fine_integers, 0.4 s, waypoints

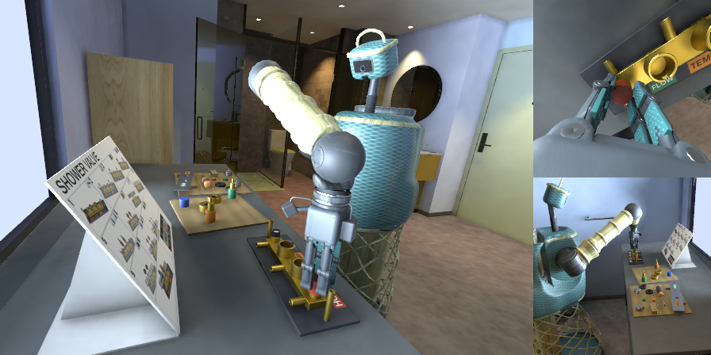R 780 224 65, 0 0 -100, -99 -17 0, 30. Base. Camera 1194 411 364, -75 -61 -25, -65 76 9
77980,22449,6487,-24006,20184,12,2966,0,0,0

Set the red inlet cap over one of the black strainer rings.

77931,22307,6164,-20729,23581,44,2175,-3,1,-2
